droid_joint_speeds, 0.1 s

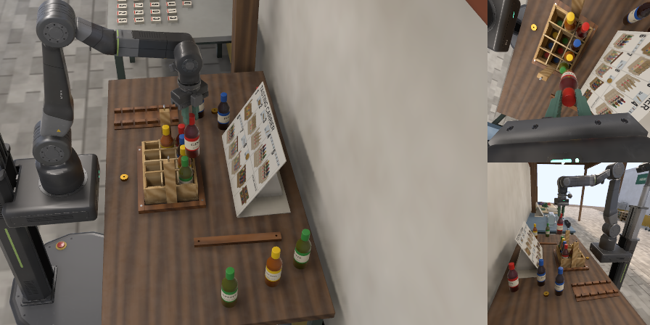R joints -4 19 80 0 80 61, 507 -34 355, 0 0 -100, 84 55 0, 25. Torso joints 484. Base. Camera 438 -1366 1500, 13 69 -71, 99 -14 4

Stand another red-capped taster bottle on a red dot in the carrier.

[-0.40, -0.41, 0.53, 0.00, -0.13, 0.39, 1.00, 0.000, 0.000, 0.000, 0.00]
